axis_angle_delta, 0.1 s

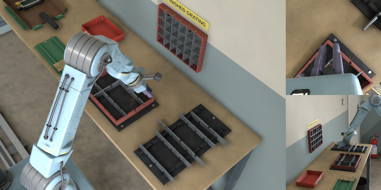R 557 100 83, 44 -34 -83, -60 -80 1, 16. Base. Camera -5 -535 1145, 40 48 -78, 77 -64 0

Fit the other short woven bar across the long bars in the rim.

position: 1.7 -4.1 0.0; rotation: -0.07 -0.01 -1.00 9.5
base: 0.0 0.0 0.0
